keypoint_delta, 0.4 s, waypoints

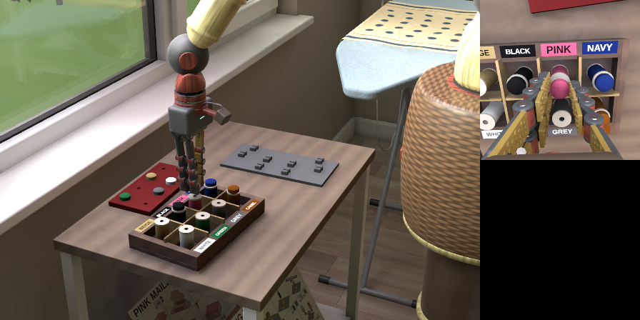R -103 704 1331, 1 100 0, 51 0 86, 23. Camera 1541, 0 44 90, 100 1 0

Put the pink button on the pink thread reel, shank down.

R500513500504500506497500494
